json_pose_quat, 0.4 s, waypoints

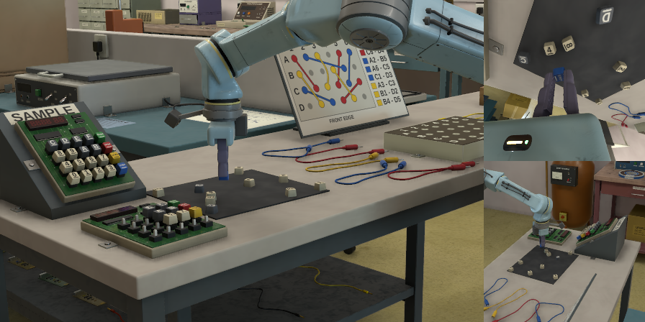R 410 -498 926, 1 0 -100, -71 -70 -1, 15. Camera 1334 548 1259, -66 -71 -23, -73 68 -2
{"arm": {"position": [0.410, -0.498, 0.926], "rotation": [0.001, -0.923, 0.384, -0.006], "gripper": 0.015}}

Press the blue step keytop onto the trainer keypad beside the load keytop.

{"arm": {"position": [0.502, -0.425, 0.931], "rotation": [0.001, -0.987, 0.159, -0.006], "gripper": 0.000}}
